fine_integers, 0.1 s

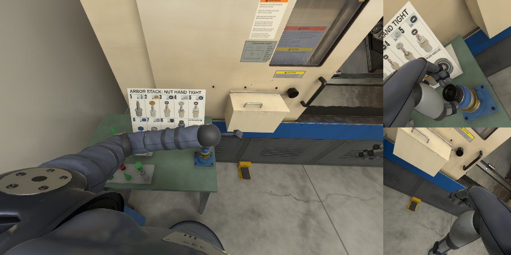R 423 -359 345, 0 0 -100, 98 17 0, 96, tips 15 -12 123, 21 106 124, 4 106 125, -13 107 122, -28 104 102. L 479 103 164, 1 -1 -100, -91 -42 0, 35, tips 15 -21 124, 23 -71 126, 6 -72 126, -10 -40 66, -21 -40 59. Base. Head 22 50. Camera 121 29 699, 60 24 -77, 37 -93 0
42291,-35872,34516,20169,24032,-1,9600,1504,-1207,12306,2108,10567,12423,397,10635,12531,-1252,10673,12161,-2814,10440,10220,47929,10264,16390,26390,-16915,224,3526,1496,-2134,12440,2333,-7146,12570,590,-7173,12557,-1019,-3996,6580,-2130,-3952,5904,0,0,0,3827,8723

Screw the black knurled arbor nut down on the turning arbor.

42310,-35887,34495,20170,24032,0,9600,1492,-1200,12307,2112,10562,12425,393,10631,12533,-1256,10666,12164,-2816,10434,10224,47919,10235,16376,26428,-16923,132,3528,1484,-2147,12440,2406,-7170,12576,589,-7109,12554,-1030,-4056,6487,-2175,-3953,5839,0,2,-1,3832,8721
